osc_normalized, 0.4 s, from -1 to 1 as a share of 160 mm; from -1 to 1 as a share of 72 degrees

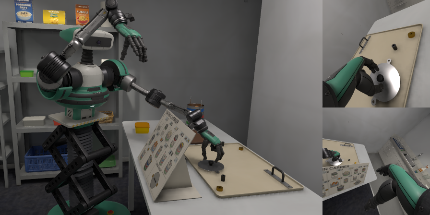R 494 -137 1275, 0 0 -100, 100 0 0, 96, tips 15 -12 123, 21 106 124, 4 106 125, -13 107 122, -28 104 102. L 726 183 800, 0 -1 -100, -99 -15 0, 41, tips 15 -19 124, 23 -75 126, 6 -75 125, -10 -40 66, -22 -39 60. Base. Camera 1206 -971 1312, -55 81 -21, 82 57 3

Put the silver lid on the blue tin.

[0.000, 0.000, 0.000, 0.000, 0.000, 0.000, -1.00, 0.000, 0.000, 0.000, 0.000, 0.000, 0.000, 0.000, 0.000, 0.000, 0.000, 0.000, 0.000, 0.000, 0.000, 0.000, 0.000, 0.003, -0.094, 0.000, 0.000, 0.000, 0.47, 0.001, -0.032, 0.000, 0.000, 0.041, 0.000, 0.000, 0.048, -0.001, 0.000, 0.000, 0.000, 0.000, 0.000, 0.000, 0.000, 0.000, 0.000]
